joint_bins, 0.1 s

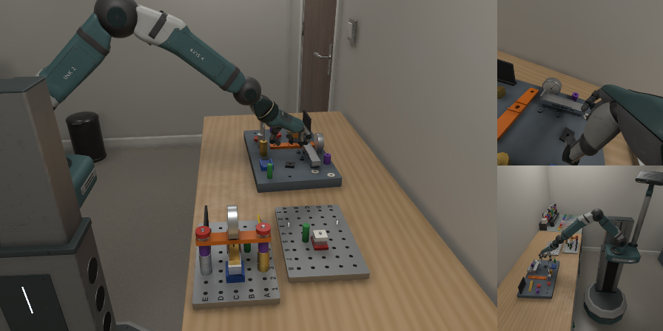R joints 77 38 92 8 32, 236 -649 104, 34 -7 -94, -21 -98 0, 36, tips 16 11 114, 16 80 113, 6 44 74. Torso joints 620. Base. Camera -827 -480 596, 89 -4 -46, -5 -100 -2

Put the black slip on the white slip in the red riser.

128 131 129 124 128 65 128 127 129 128 129 129 128 128 128 128 128 128 128
